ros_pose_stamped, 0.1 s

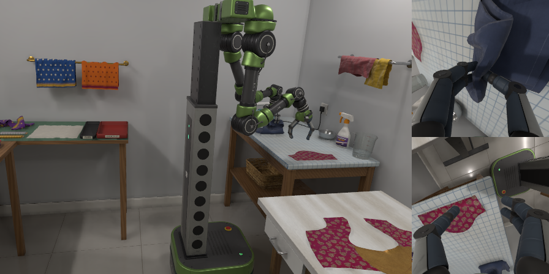R 410 -147 1003, -5 0 -100, -97 24 5, 75, tips 0 -47 145, 12 45 146, -12 45 147. L 542 429 928, 2 -52 -85, -3 85 -52, 0, tips 0 7 141, 12 -10 145, -12 -10 145. Base. Camera -485 -1635 1478, 23 93 -30, 97 -22 6
right_pose: {position: {x: 0.4097, y: -0.1467, z: 1.0033}, orientation: {x: 0.617, y: -0.787, z: -0.015, w: 0.021}}
right_gripper: {position: 0.0745}
right_thumb: {thumb_x: 0.0000, thumb_y: -0.0468, thumb_z: 0.1455}
right_index: {index_x: 0.0115, index_y: 0.0448, index_z: 0.1465}
right_middle: {middle_x: -0.0115, middle_y: 0.0448, middle_z: 0.1467}
left_pose: {position: {x: 0.5416, y: 0.4291, z: 0.9283}, orientation: {x: -0.019, y: 0.963, z: -0.270, w: 0.005}}
left_gripper: {position: 0.0000}
left_thumb: {thumb_x: 0.0000, thumb_y: 0.0067, thumb_z: 0.1414}
left_index: {index_x: 0.0115, index_y: -0.0103, index_z: 0.1446}
left_middle: {middle_x: -0.0115, middle_y: -0.0100, middle_z: 0.1449}
base: {forward: 0.0000, left: 0.0000, turn_left: 0.000}

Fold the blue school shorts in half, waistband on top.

right_gripper: {position: 0.0751}
right_thumb: {thumb_x: 0.0000, thumb_y: -0.0471, thumb_z: 0.1454}
right_index: {index_x: 0.0115, index_y: 0.0453, index_z: 0.1465}
right_middle: {middle_x: -0.0115, middle_y: 0.0453, middle_z: 0.1467}
left_pose: {position: {x: 0.5419, y: 0.4438, z: 0.9165}, orientation: {x: -0.014, y: 0.948, z: -0.317, w: 0.004}}
left_thumb: {thumb_x: 0.0000, thumb_y: -0.0139, thumb_z: 0.1292}
left_index: {index_x: 0.0115, index_y: 0.0088, index_z: 0.1353}
left_middle: {middle_x: -0.0115, middle_y: 0.0088, middle_z: 0.1362}
base: {forward: 0.0000, left: -0.0001, turn_left: 0.000}
